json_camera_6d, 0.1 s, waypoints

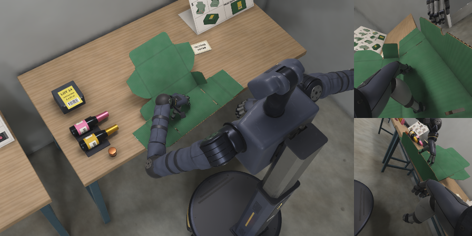R 344 -3 2022, -17 50 85, -98 -17 -10, 65, tips 15 6 125, 21 87 126, 4 86 126, -12 86 122, -28 87 109. L 17 -34 2016, -2 50 87, -67 63 -38, 96, tips 16 10 122, 21 -106 124, 4 -106 125, -13 -107 121, -28 -105 102. Base. Camera 2502, 4 -52 -86
{"right": {"position": [0.344, -0.003, 2.022], "rotation": [-0.094, 0.852, -0.514, -0.981, -0.167, -0.097], "gripper": 0.065, "thumb": [0.015, 0.006, 0.125], "index": [0.021, 0.087, 0.126], "middle": [0.004, 0.086, 0.126], "ring": [-0.012, 0.086, 0.122], "little": [-0.028, 0.087, 0.109]}, "left": {"position": [0.017, -0.034, 2.016], "rotation": [0.738, 0.595, -0.320, -0.675, 0.634, -0.379], "gripper": 0.096, "thumb": [0.016, 0.010, 0.122], "index": [0.021, -0.106, 0.124], "middle": [0.004, -0.106, 0.125], "ring": [-0.013, -0.107, 0.121], "little": [-0.028, -0.105, 0.102]}, "base": [0.000, 0.000, 0.000]}

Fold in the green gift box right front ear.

{"right": {"position": [0.350, -0.010, 2.027], "rotation": [-0.100, 0.851, -0.515, -0.979, -0.177, -0.102], "gripper": 0.064, "thumb": [0.015, 0.004, 0.125], "index": [0.021, 0.084, 0.125], "middle": [0.004, 0.084, 0.125], "ring": [-0.012, 0.085, 0.122], "little": [-0.028, 0.087, 0.109]}, "left": {"position": [0.017, -0.026, 2.023], "rotation": [0.743, 0.584, -0.327, -0.669, 0.628, -0.397], "gripper": 0.096, "thumb": [0.019, 0.008, 0.123], "index": [0.021, -0.105, 0.124], "middle": [0.004, -0.103, 0.126], "ring": [-0.013, -0.107, 0.121], "little": [-0.028, -0.105, 0.102]}, "base": [0.000, 0.000, 0.000]}
